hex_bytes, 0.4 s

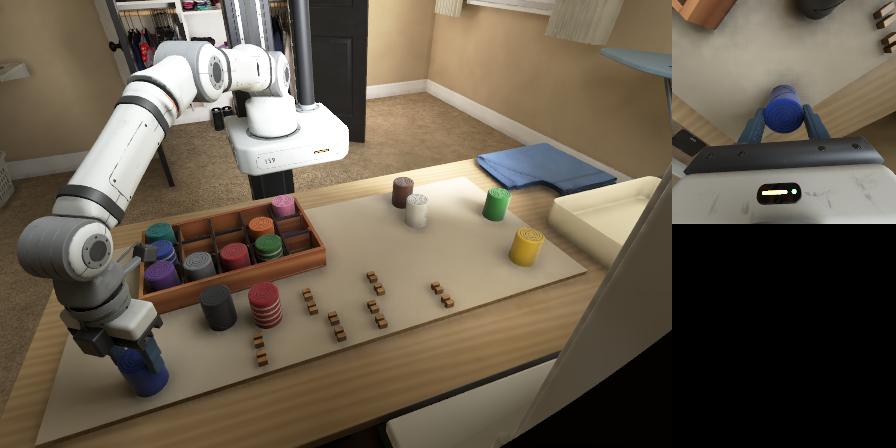R -313 484 317, 0 100 1, 97 0 -23, 53. Base. Camera 559, -1 59 80, 100 2 0

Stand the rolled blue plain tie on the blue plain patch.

86A81E5E2800800800980800800800
